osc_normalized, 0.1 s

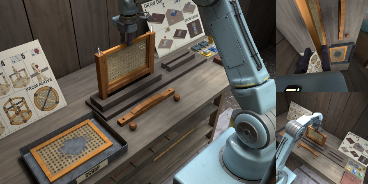R 630 6 268, 0 1 -100, -100 -1 0, 30. Base. Camera -98 618 779, 58 -52 -63, -67 -74 0

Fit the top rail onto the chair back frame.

[-0.066, 0.003, 0.049, 0.000, 0.000, 0.000, -0.23, 0.000, 0.000, 0.000]
